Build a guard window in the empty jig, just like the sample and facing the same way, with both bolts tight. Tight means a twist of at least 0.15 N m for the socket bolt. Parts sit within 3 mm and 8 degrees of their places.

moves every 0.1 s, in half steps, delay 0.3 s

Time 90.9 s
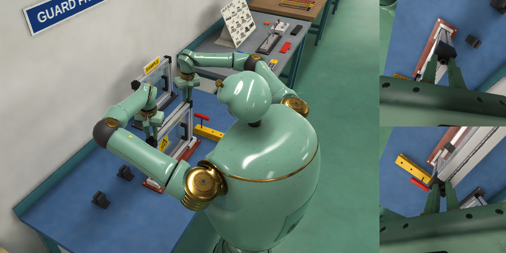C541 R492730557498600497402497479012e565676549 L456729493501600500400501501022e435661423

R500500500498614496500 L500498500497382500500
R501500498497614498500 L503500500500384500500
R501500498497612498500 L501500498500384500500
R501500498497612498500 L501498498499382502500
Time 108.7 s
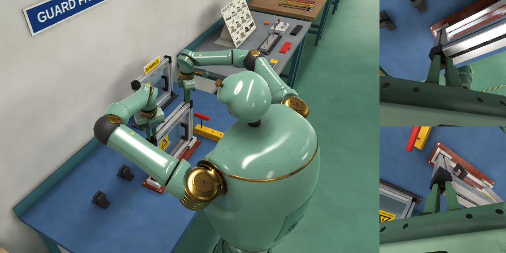C541 R492730557499600497506497400012e564670548 L456730493499600500592501539012e436657424

R501498498497616498500
R501498498497616498500
R502498497497618498500
R502498497497618498500
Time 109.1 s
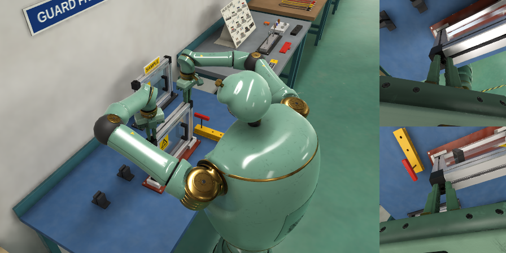C541 R492730557498600497426497432012e565673548 L456730493499600500592501539012e436657424

R501498498497616498500
R501498498497616498500
R501498498497618498500
R502498497497616498500
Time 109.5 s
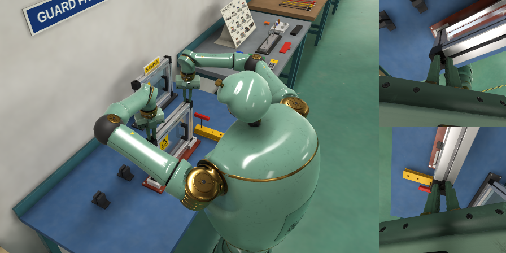C541 R492730557498600498401498516012e565676549 L456730493499600500592501539012e436657424

R501498498497616498500
R501498498497618498500
R501498498497616498500
R501498498497616498500
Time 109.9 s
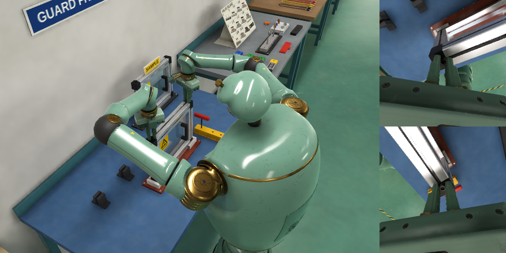C541 R492730557498600499451500587012e565679549 L456730493499600500592501539012e437657424

R501498498497592498500
R501498498497544500500
hold
hold
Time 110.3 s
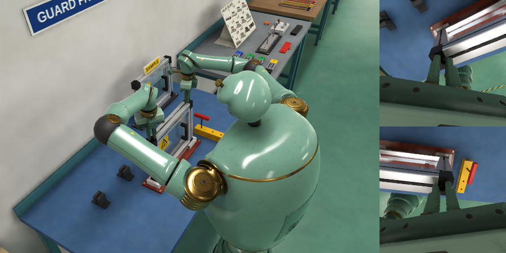C541 R492730557499600499530501595012e564682549 L456730493499600500592501539012e437657424

hold
hold
L501494498
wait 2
R501498498500500500515 L501494498500500500516
R501498498500500500510
hold
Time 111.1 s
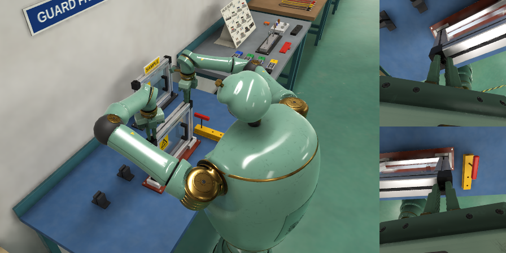C541 R492730557499600499534502594012e564682549 L456730493499600500592501539012e436657424

R501500498
R501500498500472500500 L501494498
R501500498502426501500 L502484497
R500498500503394502500 L505474484
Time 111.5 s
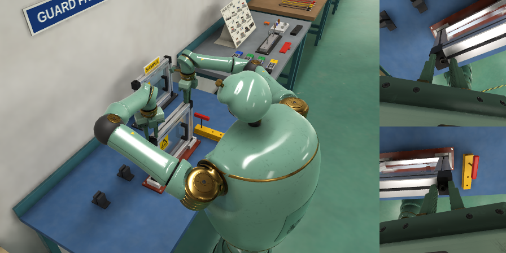C541 R492730557499600499534502594022e564682549 L456729493499600500592501539028e437656424

R500498500503384502500 L513466464
R498498499503384502500 L518464441
R500498497502382504500 L526470418e489470433
R502498497502382504500 L529476404
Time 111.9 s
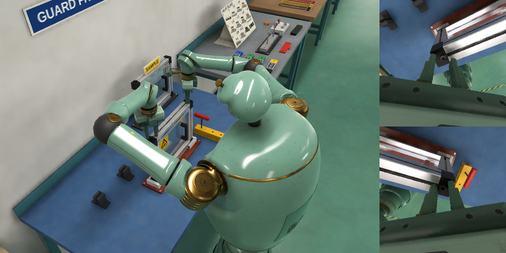C541 R492730557499600499475501597022e565679549 L456725490499600500592501539028e436653420

R503498500503384502500 L530478399
R500498500503384502500 L530478399
R498498499503382502500 L530480397
R501498498503382502500 L528482403498502499500
